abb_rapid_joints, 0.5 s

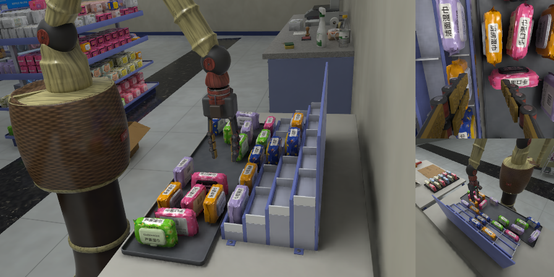R joints 18 34 28 87 0 31 80, 603 -186 180, 1 0 -100, -99 15 -1, 52. Torso joints 406. Base. Camera 780 -1194 678, -20 89 -40, 98 17 -10
MoveAbsJ [18.1,34.2,27.6,86.5,0.0,30.9,80.4], vmax, fine, tool0;
g_MoveTo 51.9;
Set_torso [406.0];
Set_base [0.0,0.0,0.0];

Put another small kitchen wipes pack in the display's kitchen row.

MoveAbsJ [26.2,28.7,34.4,97.0,-0.2,19.6,74.9], vmax, fine, tool0;
Set_base [-0.1,0.1,0.0];
